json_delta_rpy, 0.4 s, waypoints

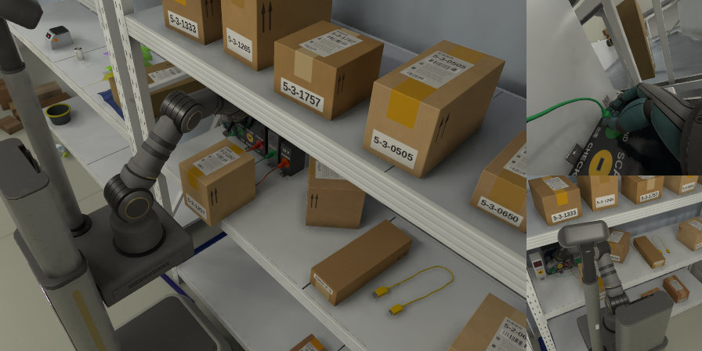R 558 207 58, 33 0 -94, 1 100 0, 7, tips 13 30 105, 19 49 106, 5 49 106. Base. Camera -236 -887 1029, 49 57 -66, 76 -65 0

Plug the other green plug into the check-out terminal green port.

{"arm": {"position": {"x": 11.8, "y": -4.9, "z": -0.3}, "rotation": {"roll": -0.1, "pitch": -0.1, "yaw": 2.9}, "grip": 0.00, "thumb": {"thumb_x": 5.9, "thumb_y": 37.8, "thumb_z": -22.9}, "index": {"index_x": -4.0, "index_y": -22.3, "index_z": -10.9}, "middle": {"middle_x": -0.9, "middle_y": -20.0, "middle_z": -11.5}}, "base": {"forward": 0.0, "left": -0.1, "turn_left": 0.0}}
